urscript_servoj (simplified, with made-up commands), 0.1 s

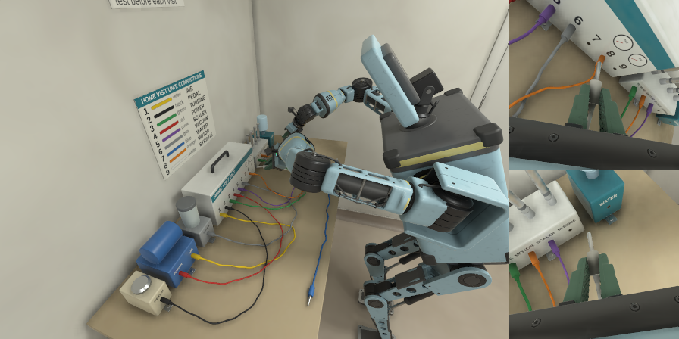R joints 139 52 -119 101 60 -64 -101, 639 -361 126, 60 -24 -76, -35 -94 2, 14. L joints 130 9 -109 88 59 -57 -59, 638 -43 124, 67 -19 -71, 26 -84 47, 14. Torso joints 400. Base. Camera 305 816 729, 35 -75 -56, -93 -37 -9
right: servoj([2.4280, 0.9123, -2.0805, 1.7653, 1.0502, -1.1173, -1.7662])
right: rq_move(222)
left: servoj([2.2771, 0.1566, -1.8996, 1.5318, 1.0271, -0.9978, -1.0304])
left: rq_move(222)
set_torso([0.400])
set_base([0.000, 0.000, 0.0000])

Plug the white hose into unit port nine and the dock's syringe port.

right: servoj([2.3721, 0.9125, -2.0841, 1.6872, 1.0665, -0.9462, -1.9362])
right: rq_move(255)
left: servoj([2.2057, 0.0880, -1.9257, 1.3948, 0.9664, -0.8096, -1.0999])
left: rq_move(255)
set_base([0.000, 0.000, -0.0001])
